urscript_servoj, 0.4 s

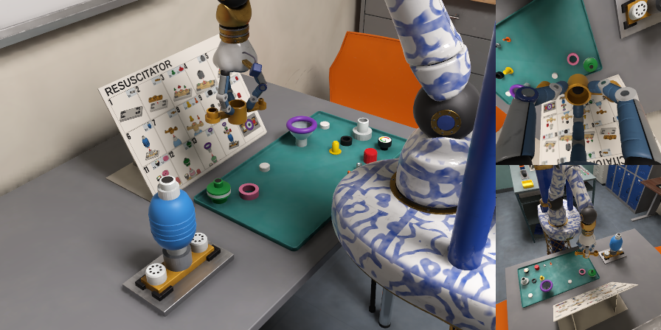R joints -21 19 -16 106 6 54 -35, 492 54 254, 2 -1 -100, 80 60 1, 35, tips 0 -26 146, 22 12 146, -22 13 145. Torso joints 522. Base. Camera -248 896 833, 54 -64 -55, -78 -63 -3
servoj([-0.3648, 0.3387, -0.2862, 1.8466, 0.1065, 0.9496, -0.6088])
rq_move(192)
set_thumb([0.000, -0.026, 0.146])
set_index([0.022, 0.012, 0.146])
set_middle([-0.022, 0.013, 0.145])
set_torso([0.522])
set_base([0.000, 0.000, 0.0000])

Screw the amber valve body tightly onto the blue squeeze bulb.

servoj([-0.3244, 0.2877, -0.0815, 1.7989, 0.0346, 1.0409, -1.3189])
rq_move(218)
set_thumb([0.000, -0.003, 0.135])
set_index([-0.005, -0.005, 0.129])
set_middle([0.006, -0.003, 0.128])
set_base([0.000, 0.000, 0.0002])
